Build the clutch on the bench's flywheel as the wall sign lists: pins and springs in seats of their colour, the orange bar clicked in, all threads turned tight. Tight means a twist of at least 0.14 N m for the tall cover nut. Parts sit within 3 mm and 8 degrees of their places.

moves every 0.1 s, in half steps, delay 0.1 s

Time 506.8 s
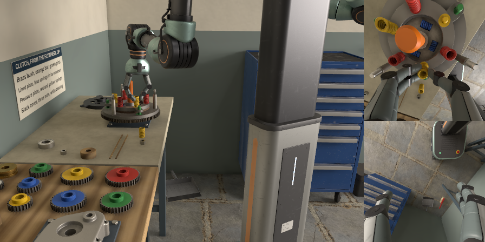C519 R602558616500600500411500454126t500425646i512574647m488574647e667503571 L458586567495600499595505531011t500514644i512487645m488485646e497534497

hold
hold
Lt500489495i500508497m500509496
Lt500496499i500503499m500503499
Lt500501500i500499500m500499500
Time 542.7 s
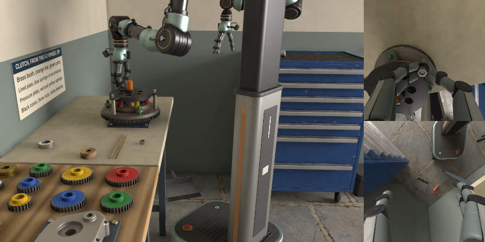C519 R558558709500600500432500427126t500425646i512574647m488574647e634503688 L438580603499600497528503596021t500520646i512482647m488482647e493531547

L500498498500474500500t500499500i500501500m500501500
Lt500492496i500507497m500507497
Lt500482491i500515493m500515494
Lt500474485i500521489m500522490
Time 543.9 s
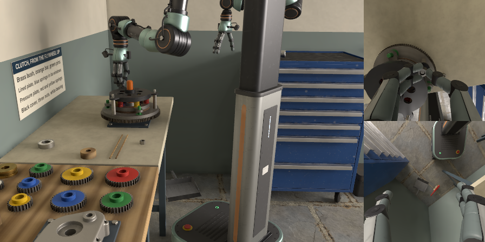C519 R558558709500600500432500427126t500425646i512574647m488574647e634503688 L438580603499600497541503591004t500511644i512489646m488489645e493531547

L502498496500622500500t500478488i500519491m500516493
L502498496502622500500t500477487i500520490m500518492
L502498494502622500500m500517492
L500498496500622500500t500478488i500519491
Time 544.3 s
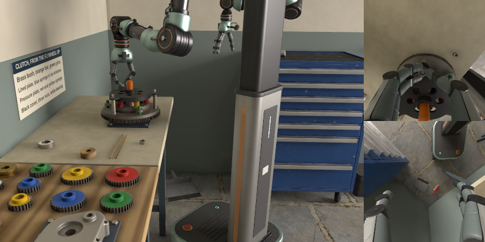C519 R558558709500600500432500426126t500425646i512574647m488574647e634503688 L439580602497600499596503528004t500511644i512489646m488489645e494531545

L500498496500622500500
L498498496500624500500m500515493
L498498496500622500500
L498498498500622500500
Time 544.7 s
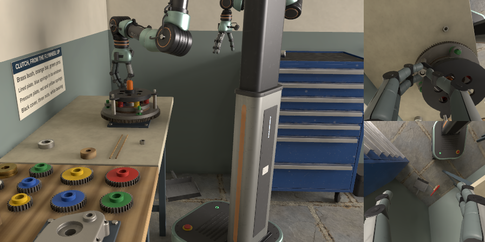C519 R558558709500600500432500427126t500425646i512574647m488574647e634503688 L439580601498600502583503444004t500511644i512489646m488489645e493530542

L498498498500624500500t500479489i500518492
L498498498500622500500t500482491i500516493m500513495
L498498500500620500500t500479489i500518492m500515494
L498498500500616500500
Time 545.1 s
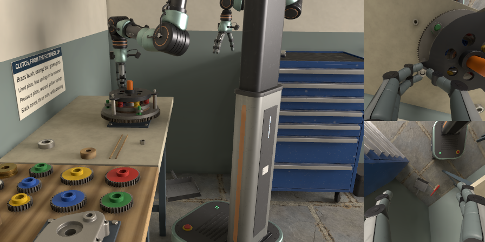C519 R558558709500600500432500427126t500425646i512574647m488574647e634503688 L438580601499600503510503401004t500511644i512489646m488489645e491529540

L498498500500616500500t500480489i500517492m500514493
L498498502500616500500t500481490m500513494
L500498502500616500500i500516493
L500498502500616500500
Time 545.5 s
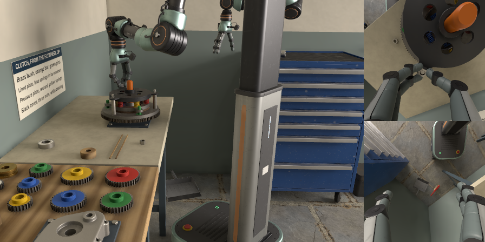C519 R558558709500600500432500427126t500425646i512574647m488574647e634503688 L437580601502600502433503426004t500511644i512489646m488490645e489529541

L500498502500620500500
L502498502500620500500t500482491i500515493m500512495
L502498502500614500500t500485493i500513494m500510496
L502498502500598500500t500493497i500506498m500504498
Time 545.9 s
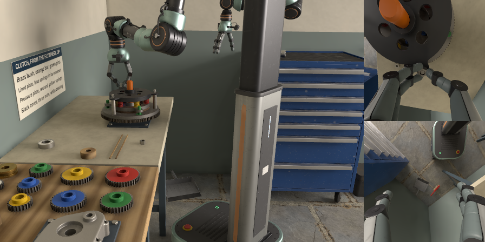C519 R558558709500600500432500427126t500425646i512574647m488574647e634503688 L437580602503600500400503500005t500511644i512489646m488490645e489530544

L502498500500572502500t500501500i500499500m500499500
L502498498500522502500t500502500i500498500m500499500
L502496498500476500500t500503500i500497500m500498500
L500496496500432500500t500503500i500497500m500496500
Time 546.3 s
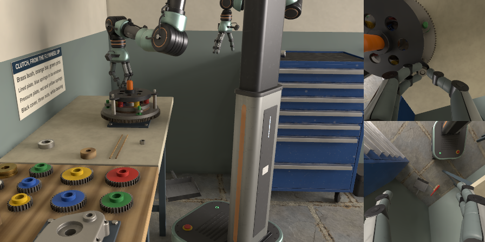C519 R558558709500600500432500427126t500425646i512574647m488574647e634503688 L437580602502600498412503547009t500513644i512487646m488488646e490531546

L500498496500402500500t500505500i500495500m500494500
L502498494500388500500i500495500
L502498494500382500500t500504501
L502498494500382502500i500498500m500498501
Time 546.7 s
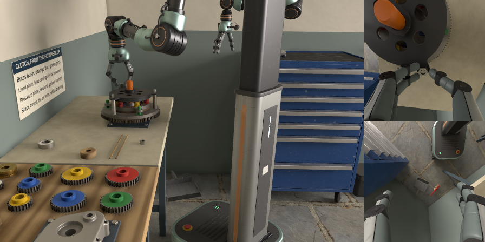C519 R558558709500600500432500427126t500425646i512574647m488574647e634503688 L437580602503600500401503488019t500518644i512482646m488483646e489530544

L504500496500382500500
L504500496502384500500
L504498496502382500500
L504498496500382500500i500501500
